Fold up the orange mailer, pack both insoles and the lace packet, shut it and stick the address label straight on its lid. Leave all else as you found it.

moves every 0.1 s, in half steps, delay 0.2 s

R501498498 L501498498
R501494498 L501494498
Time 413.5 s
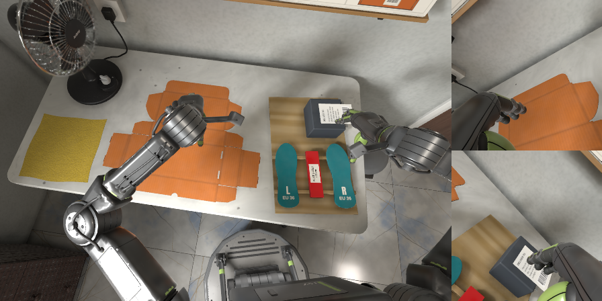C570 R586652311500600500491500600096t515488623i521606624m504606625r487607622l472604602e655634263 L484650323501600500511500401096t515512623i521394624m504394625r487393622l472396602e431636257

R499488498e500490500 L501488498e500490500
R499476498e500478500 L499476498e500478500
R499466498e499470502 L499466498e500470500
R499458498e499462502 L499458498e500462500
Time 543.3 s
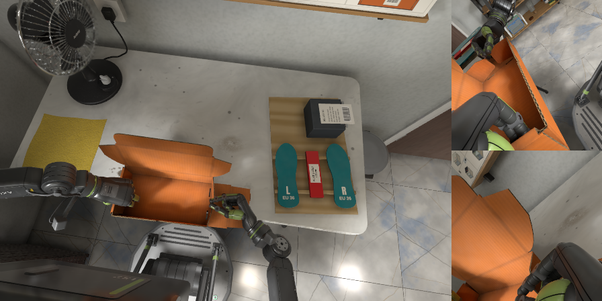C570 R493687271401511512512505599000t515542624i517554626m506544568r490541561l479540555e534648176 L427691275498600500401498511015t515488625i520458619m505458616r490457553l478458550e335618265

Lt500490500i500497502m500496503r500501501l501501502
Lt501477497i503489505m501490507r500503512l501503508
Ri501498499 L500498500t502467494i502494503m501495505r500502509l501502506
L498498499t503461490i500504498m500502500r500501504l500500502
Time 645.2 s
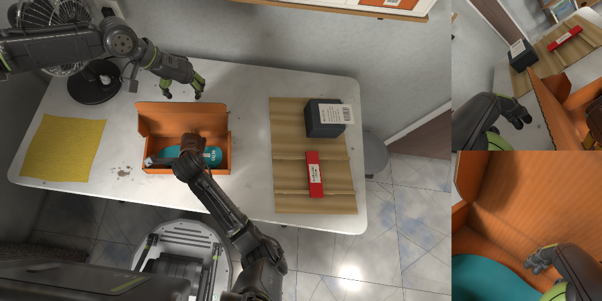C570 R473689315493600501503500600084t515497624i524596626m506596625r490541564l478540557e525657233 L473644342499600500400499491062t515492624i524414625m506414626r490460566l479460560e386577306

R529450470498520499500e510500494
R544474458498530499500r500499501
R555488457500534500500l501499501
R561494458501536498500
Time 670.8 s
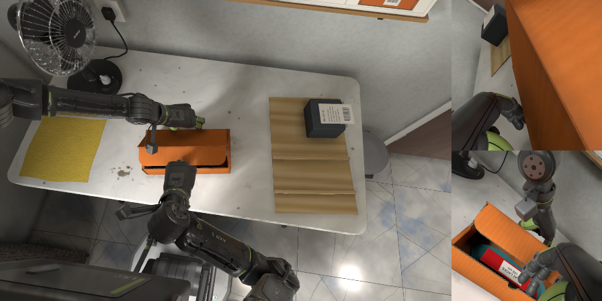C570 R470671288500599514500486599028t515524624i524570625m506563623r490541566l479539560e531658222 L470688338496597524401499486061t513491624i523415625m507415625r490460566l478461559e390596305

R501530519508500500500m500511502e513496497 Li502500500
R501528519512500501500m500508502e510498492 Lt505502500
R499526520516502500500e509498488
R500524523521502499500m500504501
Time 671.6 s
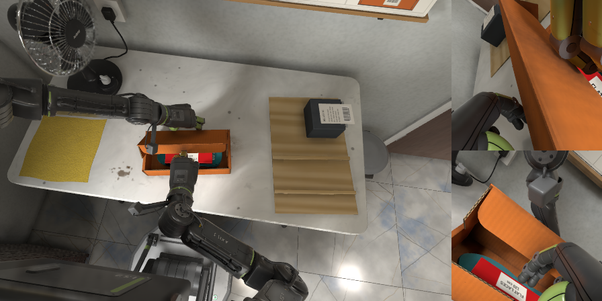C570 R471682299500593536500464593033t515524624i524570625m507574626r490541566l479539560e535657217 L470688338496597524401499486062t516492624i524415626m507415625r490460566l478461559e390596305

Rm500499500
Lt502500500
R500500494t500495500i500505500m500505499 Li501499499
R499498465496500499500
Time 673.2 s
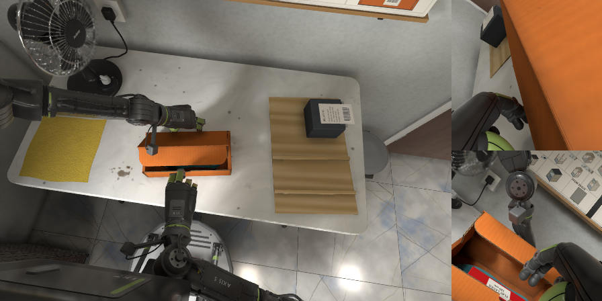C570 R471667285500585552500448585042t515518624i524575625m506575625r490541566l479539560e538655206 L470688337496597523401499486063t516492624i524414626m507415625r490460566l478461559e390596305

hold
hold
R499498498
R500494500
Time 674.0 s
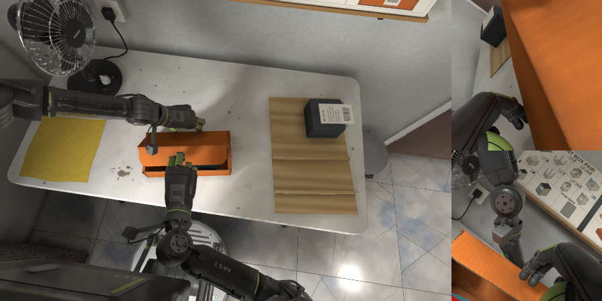C570 R471659293500581559499441581042t515518624i524575625m506575625r490541566l479539560e538656212 L470688337496597524401499486063t516492624i524414626m507415625r490460566l478461559e390596305

R499488535
R500504525
R499520510500500500500e506498510
R499530498498500501500e507498496
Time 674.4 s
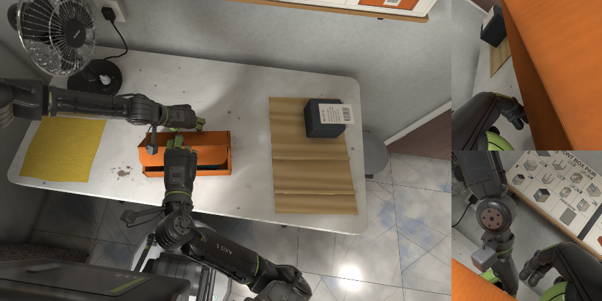C570 R471654302499581558498442581042t515518624i524575625m506575625r490541566l479539560e536656219 L470688337496597524401499486063t516492624i524414626m507415625r490460566l478461559e390596305

R500534492e506498485
R501534490
R499534496498500499500
R499532504496500499500
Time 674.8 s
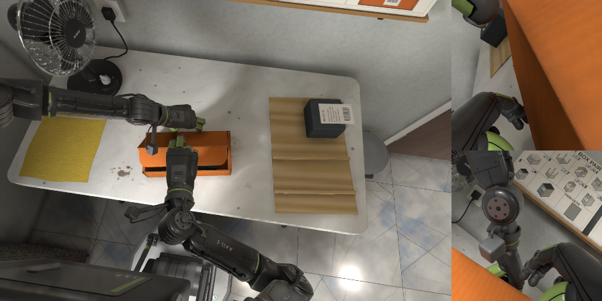C570 R471661302498582557499443582042t515518624i524575625m506575625r490541566l479539560e538656216 L470688337496597524401499486063t516492624i524414626m507415625r490460566l478461559e389596305

R499530512492500500500
R499524518487500501500
R498516522477500500500
R498510524469500498500t500502500
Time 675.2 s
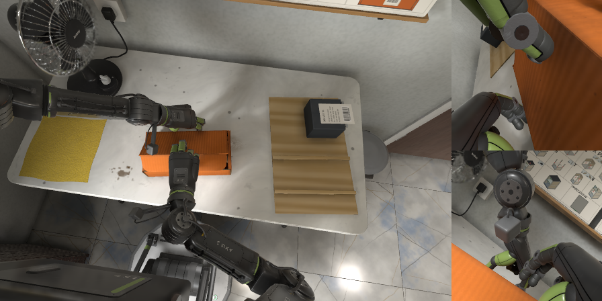C570 R471669303499585553499447585043t515517624i524575625m506575625r490541566l479539560e537656218 L470688337496597524401499486063t515492624i524414626m507415625r490460566l478461559e390596305

R498508524465500499500t500503500 Li500501500
R498506522467500499500t500504500e486494558
R499502512480498499500t500505500
Rt501506500
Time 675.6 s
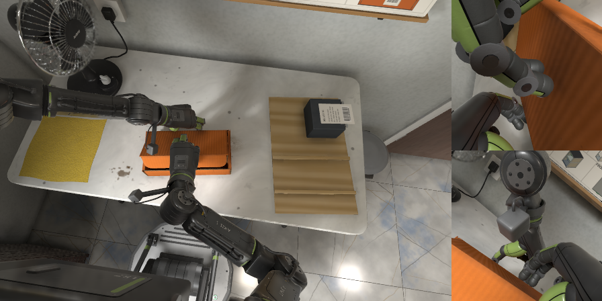C570 R471672307499595532499468595045t515515624i524575625m506575625r490541566l479539560e533655229 L470688337496597524401499486062t514492624i523414626m507415625r490460566l478461559e390596305

R500498500t501507500
Rt501507500
R500500500504502501500t501508499
R500512500512502501500
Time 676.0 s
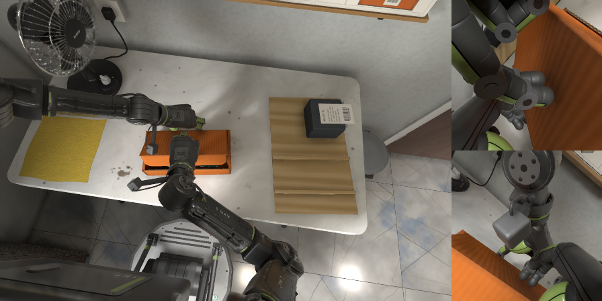C570 R471672308499597526498474597045t515516625i524575625m506575625r490541566l479539560e533655231 L470688337496597524401499486062t514492624i523415625m507415625r490460566l478460559e390596305

R499526496521500499500 Lt502500500i501500499
R501530490517500498500t501507499 Lt502500501
R499526487508500500500t501507500 Lt503500501i502500500
R500514492
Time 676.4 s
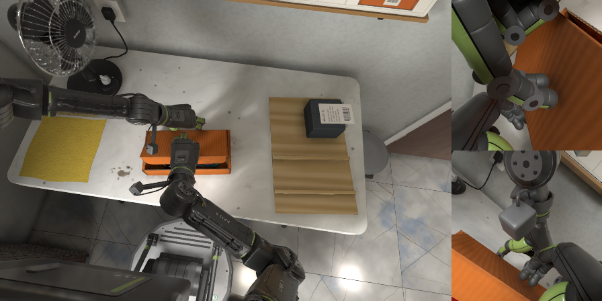C570 R471676308499594535498465594042t515518624i524575625m506575625r490541566l479539560e534656225 L470688338496597524401499486062t514492624i523415625m507415625r490460566l478461559e390596305

R499506496
hold
Rm500499500
R500500500498500499500t500503499i500502500m500501500
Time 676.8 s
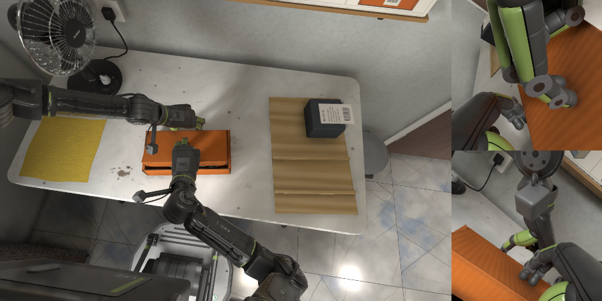C570 R471679306499593537498463593042t515519625i524575625m506576625r490541566l479539560e535656223 L470688338496597524401499486063t515492625i524415625m507415625r490460566l478461559e390596305

R499504496488502499500m500502500
R498506491473502499500t500502499i500502500 Lt503499499
R497510487467500499500i500502500m500501501
R498514483465498501500
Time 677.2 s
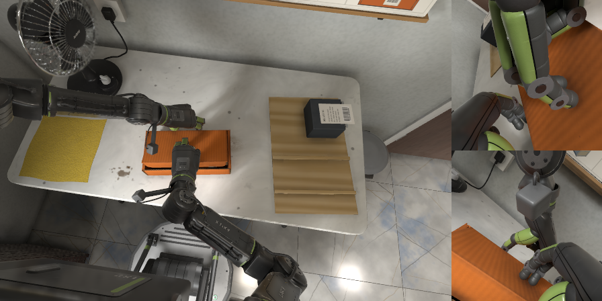C570 R471679305500595531499469595046t515517625i524577625m506578625r490541566l479539560e533656225 L470688338496597524401499486063t515492625i524415625m507415625r490460566l478461559e390596305

R498518483465498501500i500500501m501498500 Li499500500
R499518487469500500500t501500500 Lt501500500i499500500
R498512491482500499500t500497500i500499500m500496500 Lt498500500
Rm500497500
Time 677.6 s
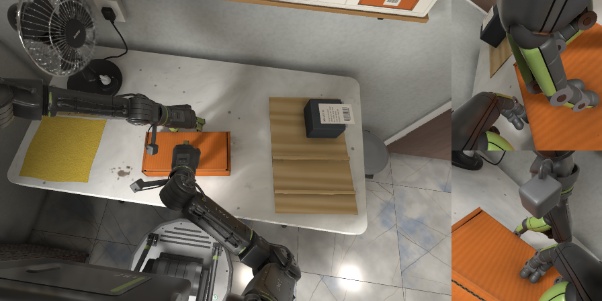C570 R471683302500600505499495600045t515520624i524578626m507580626r490541566l479539560e530656230 L470688337496597523401499487062t517491624i524415625m507415625r490460566l478461559e390596305

R499500496498500499500m500497500
Rt500498500m500497500
hold
Re510494509
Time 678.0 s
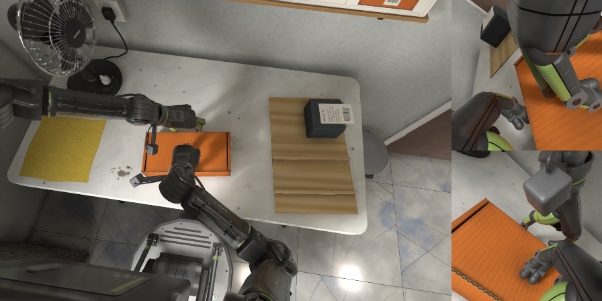C570 R471684301500600500499500600046t515517624i524577625m507578625r490541566l479539560e530656231 L470688337496597524401499486062t516491624i524415625m507415625r490460566l478461559e389596305

Re527480530
Re543466547
R499500498m499499500e546458554
Re541454554
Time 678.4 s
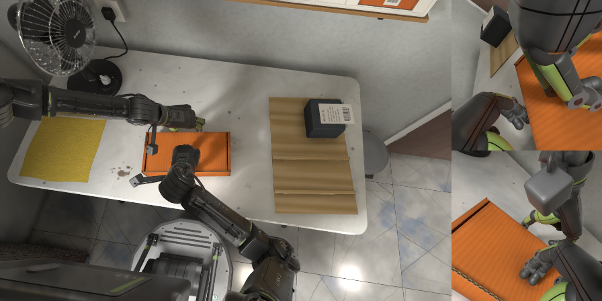C570 R471684301500600500499500600046t515516624i524577625m507577625r490541566l479539560e535652237 L470688337496597524401499486062t515491624i524415625m507415625r490460566l478461559e389596305

Rm499500500e537452555
Re531450554
Re525448554
R499500496498500501500m500501501e521446553
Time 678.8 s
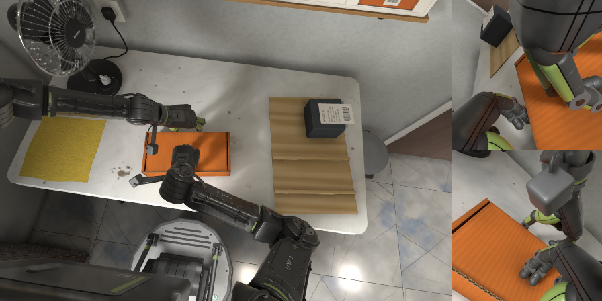C570 R471684301500600501499499600046t515516624i524577625m506577625r490541566l479539560e543642249 L470688337496597524401499486062t515491624i524415625m507415625r490460566l478461559e389596305

Re515444552
Rm501501501e509442550
Re505440551
R499502498498500499500e499440549
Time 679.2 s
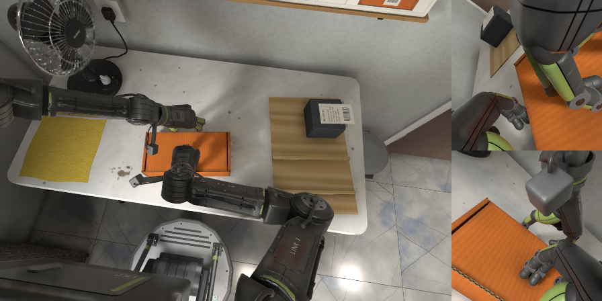C570 R471683301500600500499500600047t515516624i524578625m506577625r490541566l479539560e547629260 L470688337496597524401499486062t515491624i524415625m507415625r490460566l478461559e389596305

Re497456534
hold
hold
R499484496m500500501 L499482504t500494500i500505500m500505500
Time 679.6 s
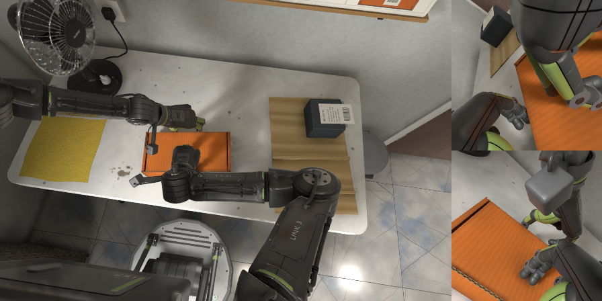C570 R471683301500600500499500600047t515516624i524578625m507577625r490541566l479539560e547620268 L470688337496597524401499486062t515491624i524415625m507415625r490460566l478461559e389596305

R502468494500500500500t500506500i500497500m500497500l500500499 L499466510
R515462498499506502500t501515498i499493499m499492498r500500497l500500497 L495462509499500498500i500505500
R532466498498514506500t501523495i499488498m499488496 L491468502495500497500t499496500i500505500m500505500e480486499
R554472498495524509500t500496500i500501500m500502500r500500501l500500501 L485474496493500494500t499496500i500505500m500505500
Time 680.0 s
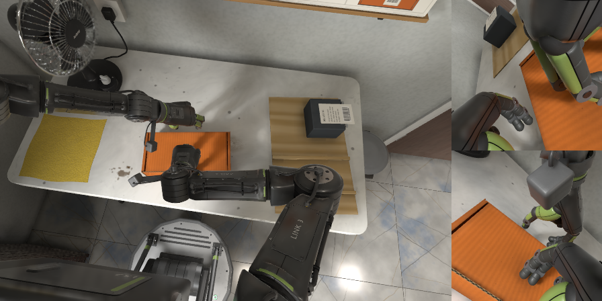C570 R472679301500600500500500600043t515518624i524576625m507576626r490541566l479539559e548618267 L470683339496597523401499487053t516487624i524419625m507419625r490460566l478461559e389592306

R573480497494532509500t499489502r500500502l500500502e553480462 L482478489492500492500i500505500m500505500
R582482497493536511500e557474457 L480478489492500492500t500496500i500505500m500505500
R583480499493536511500r500500501e556472453 L480478489490500491500t500497500i500505500m500505500
R583482499493534511500e551472447 L480476489490500489500t500497500i500505500m500505500
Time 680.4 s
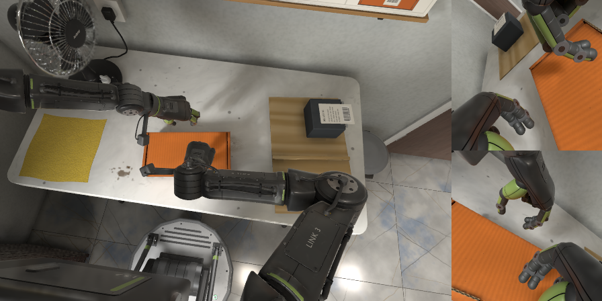C570 R485674300493600497520504598039t515521624i523574625m506575625r490540565l479539559e560614259 L467678338501598518401504486044t515483624i524424625m507424625r490460566l478461559e382590305

R582482497493534511500e547472446 L479480486490500489500t500496500i500505500m500505500
R582482497493534511500e544470445 L478478488490500491500i500505500m500505500
R582482497493534511500e540470444 L478478488490500491500t500496500i500505500m500505500
R582482497493536511500e533470447 L480478490490500489500t500496500i500505500m500505500
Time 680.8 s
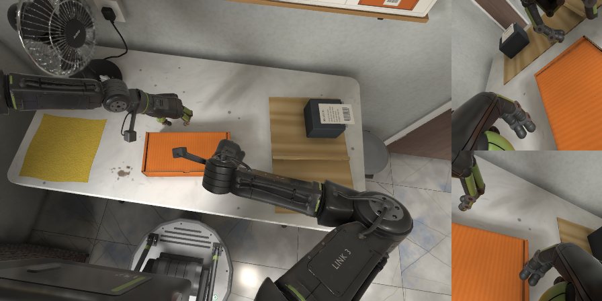C570 R504670300483598495545512588043t515518624i524576625m506576625r490540566l478539560e571607247 L463674336509599511402510486033t515479624i524430625m507430625r490460566l478461559e373592303

R582482497493536511500e528470448 L480480490490502489500t500496500i500505500m500505500
R581482499493534511500e526468449 L480480489490502491500t500496500i500505500m500505500
R582482497493534511500 L478480488490500491500t500496500i500505500m500505500
R582482497493534511500 L478480490490500491500t500496500i500505500m500505500
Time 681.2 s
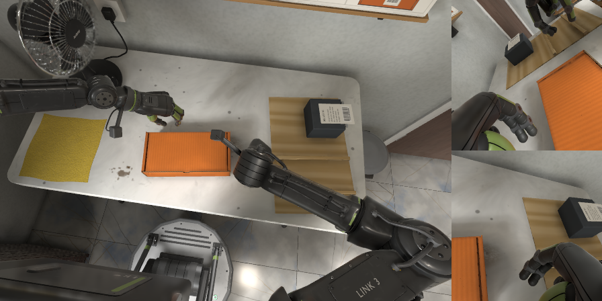C570 R522667300473596496566521572043t515518624i524576625m506576625r490540566l478539560e578600235 L459669334516599504402516486023t515475624i524437625m507436625r490460566l478461559e364596299

R582482497493534511500 L478478490490500491500t500496500i500505500m500505500
R582482497493534511500 L480478490490500491500t500496500i500505500m500505500
R582482497493536511500 L480480490490500489500t500496500i500505500m500505500
R580482496493536511500 L480480490490500489500t500496500i500506500m500505500
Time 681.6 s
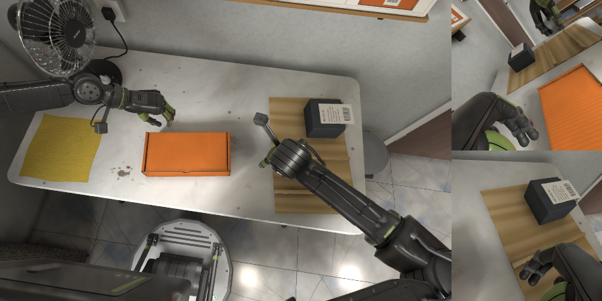C570 R540663300464593499580531552043t515518624i524576625m506576625r490540566l478539560e582595224 L455665332523597497404522484013t515470624i524442626m507442625r490460566l478460559e358599296

R580482496493534511500 L478480490490500491500t500496500i500505500m500505500
R582482495493534511500 L478478490490500491500t500496500
R582482495493534511500 L478480490490500491500t500495500
R580482496493534511500 L480480490490500489500t500495500
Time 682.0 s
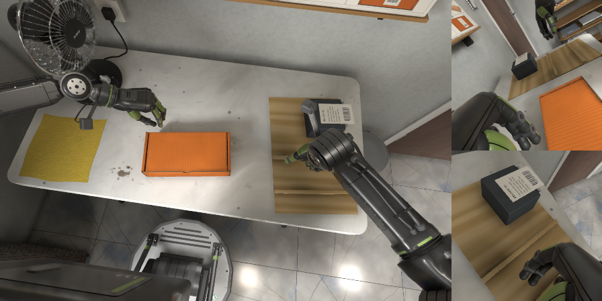C570 R558660299457590505587541527043t515518624i524576625m506576625r490540566l478539560e583591218 L450660330530595490406528482002t515466624i524448626m507448625r490460566l478461559e353601292

R582482497492536508500 L480480489490500489500t500495500
R582482497492534508500 L478480490490500491500t500495500
R580482496493534511500 L478480490490500491500t500495499i499503499m499502499
R578482494493534511500 L478480490490500491500t502478490i496511495m498511494r500500498l501500499
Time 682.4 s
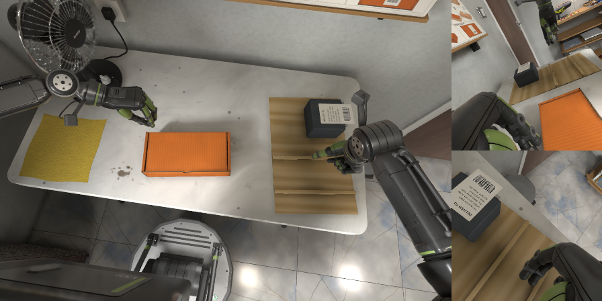C570 R577656299452587512587549500043t515518624i524576625m506576625r490540566l478539560e583590217 L446656327537591483408534480000t515461624i524449626m507449625r490460566l478461559e348603288

R580482494493534511500 L480480490490500491500t503473486i496514493m498513492r500500497l501500497
R580482496493536511500 L478480490490500489500t503479490i497511495m500510494
R575482497494534509500e496498530 L480480490492500490500t502490496i498506497m502504498r500500497e485498488
R544488497497520505500 L487488494495502495500t499501500i497500500m499499500r500500497l501500498
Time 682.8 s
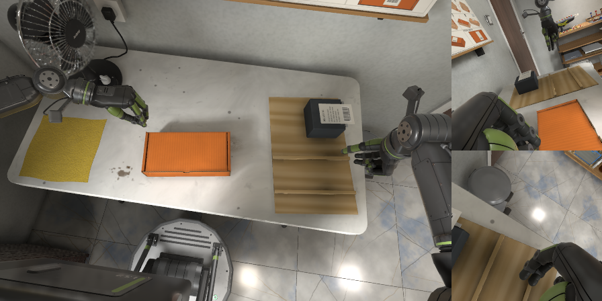C570 R595652298448583521579555475043t515518624i524576625m506576625r490540566l478539560e583590220 L442652325543587476410538477000t515454622i525452625m505453624r490460564l479460557e344604285

Lt499503500i499500500m498499501l500500498
R499498498 L499498498m499499501r499500497l500500498
Lr499499498l500499498
Lm500499500l500499499
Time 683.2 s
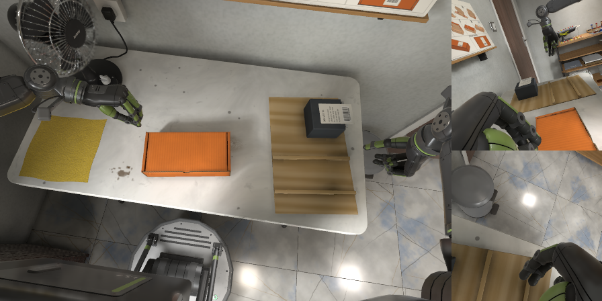C570 R603651298448582525573558464043t515518624i524576625m506576625r490540566l478539560e582590223 L440650324546585473412541477000t516456623i524449626m505451625r491460561l479460555e344604284

Lr500499500
R497496497 Ll500500501
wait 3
R496502499 L497502497
R496514499e499518504 L497516497r500500501e500518500
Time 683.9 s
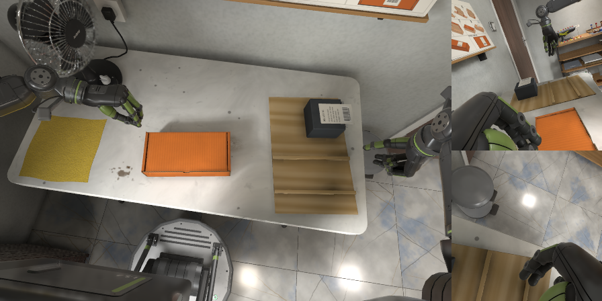C570 R603651298448582525573558464043t515518624i524576625m506576625r490540566l478539560e582590222 L440650324546585473412541477000t516457622i525449626m505451624r490459560l478459554e344604284

R498530499e499536504 L498532499e502536501
R499542498e499544504 L499546498e502546501
R499546498e499542504 L498546499e502546501
R499542498e499542502 L498544499e502544501
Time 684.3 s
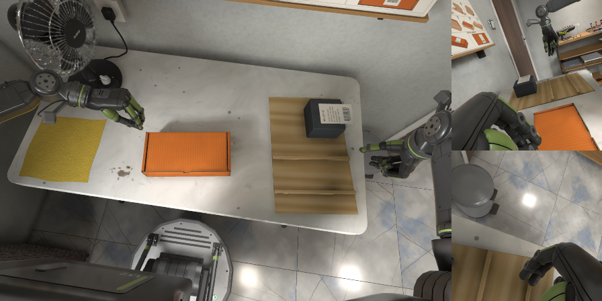C570 R603657298448582525573558464043t515518624i524576625m506576625r490540566l478539560e582596223 L440657324546585473412541477000t516457622i525449626m505451624r490459561l478460555e344610284

R498532499e499540502 L498534499e500538500
R496518499e499534502 L498520499e498528501
Li499502499
L497498497
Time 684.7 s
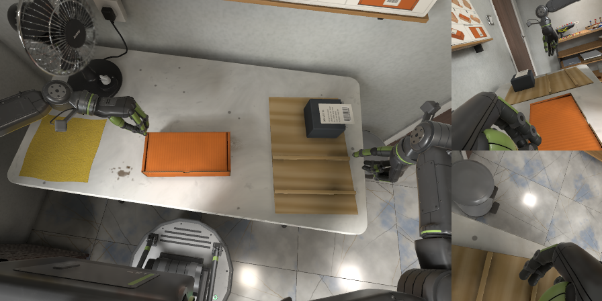C570 R602666298448582525573558464043t515518624i524576625m506576625r490540566l478539560e582604223 L441665324546585473412541477000t516457622i525449626m505451624r490459561l478460555e344619284

hold
hold
hold
B500497503
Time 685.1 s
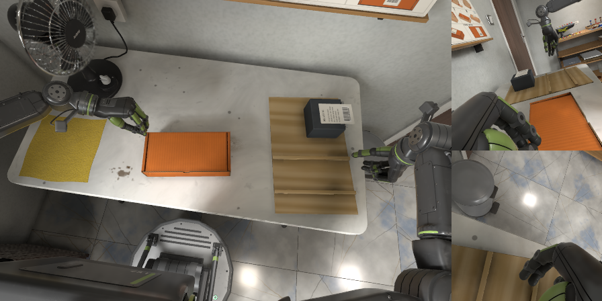C570 R602665298448582525573558464043t515518624i524576625m506576625r490540566l478539560e582605223 L440665324546585473412541477000t516457622i524449625m505451624r490459561l478460555e343619284

R499498498 B499488513
B497474527
B497462539
B497454546
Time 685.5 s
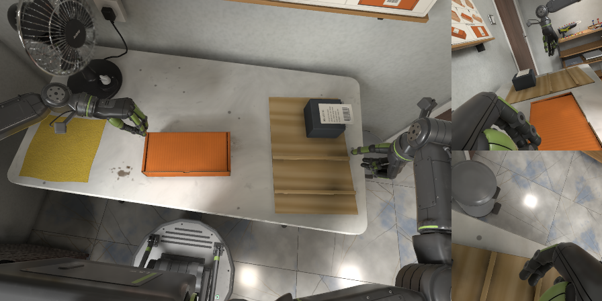C570 R603665304448582523575557467043t515518624i524576625m506576625r490540566l478539560e587605227 L439665323547584475413541473000t516457622i524449625m505451624r490459561l478460555e346619278

Li500501500 B496453548
B496456545
B497465536
B499478524
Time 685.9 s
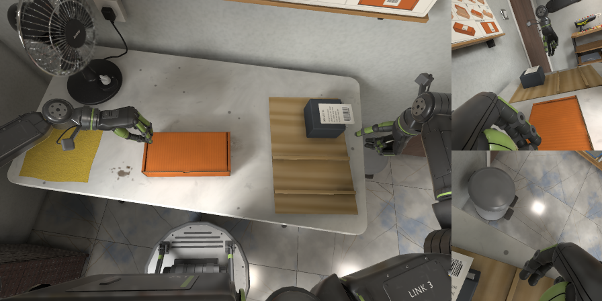C570 R610666320444582515579558478043t515518624i524576625m506576625r490540566l478539560e603605242 L446665316550585482417540461000t516457622i525449626m505451624r490459561l478460555e357619259

B499491511
Li499502499 B497491510
B493480522
B489466536
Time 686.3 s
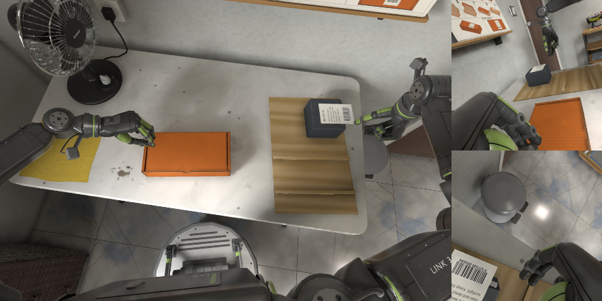C570 R609665327444582512580557482043t515518624i524576625m506576625r490540566l478539560e608605248 L445665315551585485420541457000t516457622i525449626m505451624r490459561l478460555e361619252

B487457545
B486452549
B487456546
B489464538
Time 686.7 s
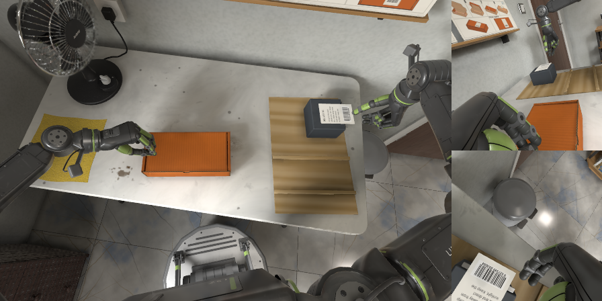C570 R612666339443582505581558493043t515518624i524576625m506576625r490540566l478539560e619605261 L451665305552585492425541447000t516457622i524449625m505451624r490459561l478460555e374619234

B493477525
B497491510
hold
hold
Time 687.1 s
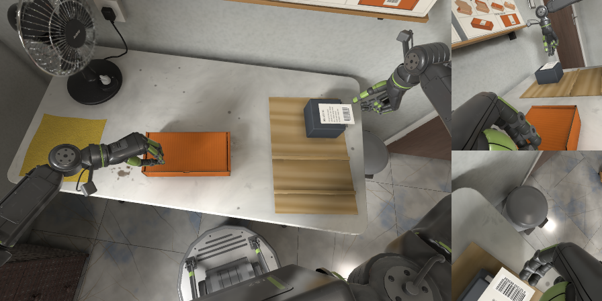C570 R611666347442582500582558499043t515518624i524576625m506576625r490540566l478539560e625605270 L454665300553585496430540441000t516457622i524449625m505451624r490459561l478460555e384619222

hold
L507496498500500500500
hold
hold
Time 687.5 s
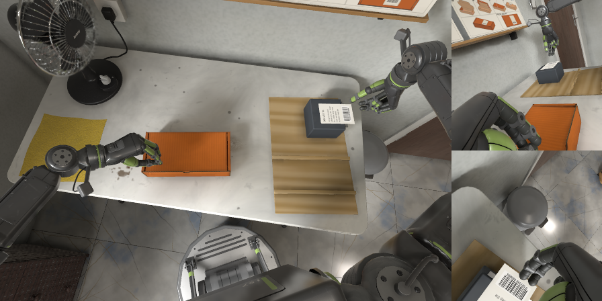C570 R610665347443582501582557499043t515518624i524576625m506576625r490540566l478539560e625605270 L453665301553585496430541441000t516457622i524449625m505451624r490459561l478460555e383619223

hold
hold
R505520497 L496500515
R512542495500502500500 L493502533
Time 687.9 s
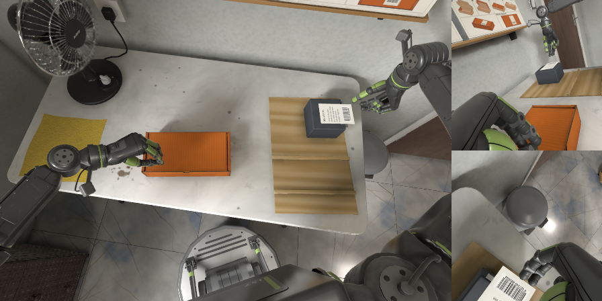C570 R611666347442582501582558499043t515518624i524576625m506576625r490540566l478539560e625605270 L453665301553585496430541441000t516457622i524449625m505451624r490459561l478460555e383619222

R511550497 L493504542
R505544497 L492504539
R499538496 L490504537
R495532497 L490502537
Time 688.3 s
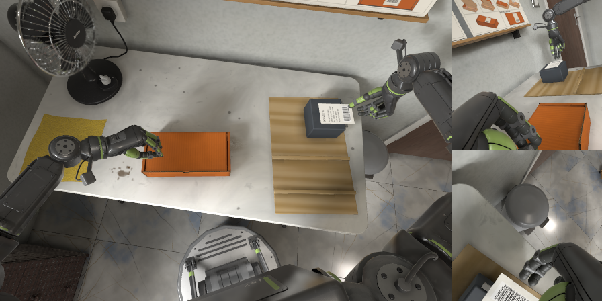C570 R613676347442582501582558498043t515518624i524576625m506576625r490540566l478539560e625607270 L452666309553585495430541441000t516457622i524449625m505451624r490459561l478460555e387621229

R488522497 L493502533
R482512497 L494502531
R476502498 L492502531502498501500
R476498498 L493502525
